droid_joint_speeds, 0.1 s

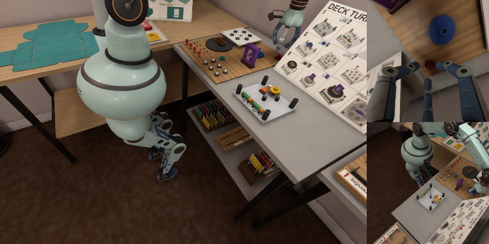R joints 10 49 62 1 60 -40, 618 -110 884, 0 -1 -100, 87 50 -1, 40, tips 0 -28 147, 24 14 146, -25 14 146. Torso joints 263. Base. Camera -155 -623 1278, 30 57 -77, 89 -45 2

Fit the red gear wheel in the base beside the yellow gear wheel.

[0.00, 0.27, -0.23, 0.00, -0.02, -0.05, 0.72, 0.000, 0.000, 0.000, 0.000, 0.000, 0.000, 0.000, 0.000, 0.000, 0.000, 0.000, 0.000, 0.00]
